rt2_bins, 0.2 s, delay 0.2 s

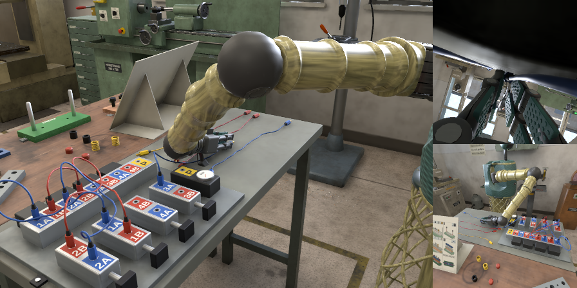R 289 -702 30, -94 -18 -28, 19 -98 -1, 14. Camera 1036 171 548, -57 -71 -42, -77 63 -1

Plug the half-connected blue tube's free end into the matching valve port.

0 135 128 148 132 106 113 255
